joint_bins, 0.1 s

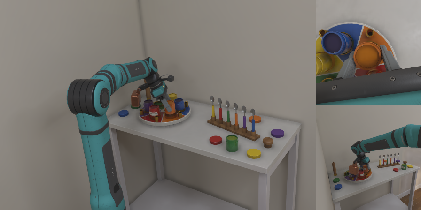R joints 22 -4 109 -25 72 -94, 552 -294 934, -8 -39 -92, -98 20 0, 51. Base. Camera -1040 -204 1690, 91 -2 -42, -7 -99 -11

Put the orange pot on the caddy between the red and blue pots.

128 128 129 128 127 128 91 128 128 128
